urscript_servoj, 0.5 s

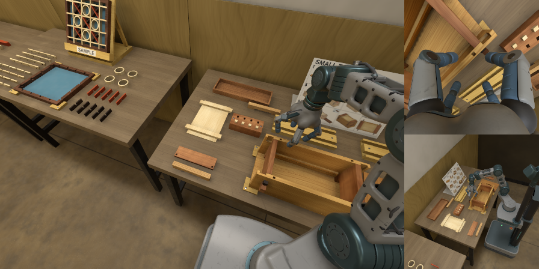R joints 45 -66 16 102 0 62 22, 531 16 970, 0 0 -100, 100 -3 0, 83, tips 0 -51 157, 51 0 157, 0 51 157, -52 0 158. Torso joints 582. Base. Head 22 54. Camera 8 190 1544, 54 22 -81, 37 -93 0
servoj([0.7907, -1.1529, 0.2867, 1.7745, -0.0007, 1.0756, 0.3893])
rq_move(122)
set_thumb([0.000, -0.051, 0.157])
set_index([0.051, 0.000, 0.157])
set_middle([0.000, 0.051, 0.157])
set_ring([-0.052, 0.000, 0.158])
set_torso([0.582])
set_base([0.000, 0.000, 0.0000])
set_head([0.3832, 0.9432])

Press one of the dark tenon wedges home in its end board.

servoj([0.8019, -1.1624, 0.3438, 1.8330, -0.0012, 0.9602, 0.3618])
set_index([0.052, 0.000, 0.157])
set_base([0.000, 0.000, -0.0002])
